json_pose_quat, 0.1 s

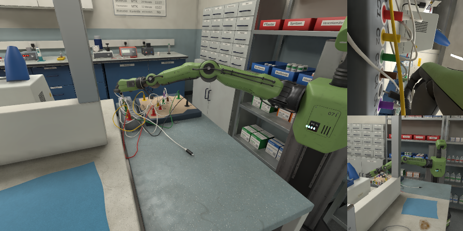R 550 -830 91, 10 -90 -43, 97 0 22, 0, tips 16 37 107, 20 52 108, 7 45 63, -10 43 56. Base. Camera 906 97 411, -56 -69 -45, -78 63 1
{"arm": {"position": [0.550, -0.830, 0.091], "rotation": [0.439, 0.639, 0.554, -0.303], "gripper": 0.000, "thumb": [0.016, 0.037, 0.107], "index": [0.020, 0.052, 0.108], "middle": [0.007, 0.045, 0.063], "ring": [-0.010, 0.043, 0.056]}, "base": [0.000, 0.000, 0.000]}

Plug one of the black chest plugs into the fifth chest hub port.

{"arm": {"position": [0.550, -0.830, 0.087], "rotation": [0.439, 0.640, 0.554, -0.302], "thumb": [0.018, 0.045, 0.103], "index": [0.021, 0.045, 0.104]}}
